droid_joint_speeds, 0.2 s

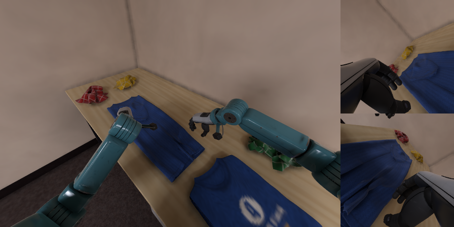R joints 64 38 -61 96 56 -59 4, 577 -132 886, 11 -3 -99, 70 71 6, 36, tips 15 21 124, 21 72 125, 4 73 126. L joints 38 11 -33 112 -24 -96 49, 574 182 940, 34 16 -93, -84 -40 -38, 36, tips 15 -21 124, 21 -72 125, 4 -72 126. Torso joints 279. Base. Head 0 40. Camera 164 0 1343, 77 0 -64, 0 -100 0

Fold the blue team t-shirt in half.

[-0.02, -0.01, 0.05, -0.02, 0.26, -0.15, 0.11, 0.62, 0.000, 0.000, 0.000, 0.000, 0.000, 0.000, 0.000, 0.000, 0.000, 0.00, 0.00, 0.00, 0.00, 0.00, 0.00, 0.00, 0.62, 0.000, 0.000, 0.000, 0.000, 0.000, 0.000, 0.000, 0.000, 0.000, 0.000, 0.000, 0.000, 0.00, 0.00, 0.00]
